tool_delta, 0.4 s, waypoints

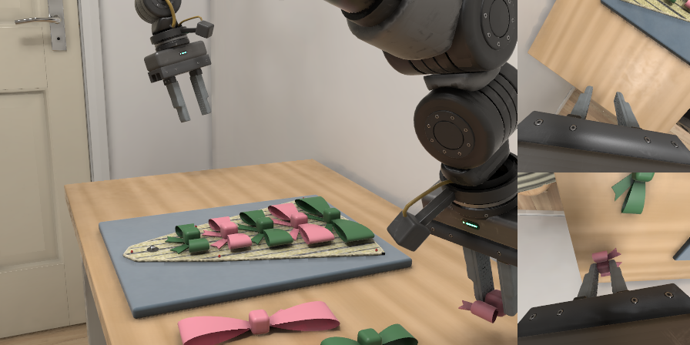R 241 290 540, 30 93 22, -60 1 80, 21. L -117 221 1107, 31 94 -11, -70 15 -70, 40. Camera 1114, 0 29 96, 100 -1 0

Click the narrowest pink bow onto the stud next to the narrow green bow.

R542623454481501455491 L500500500
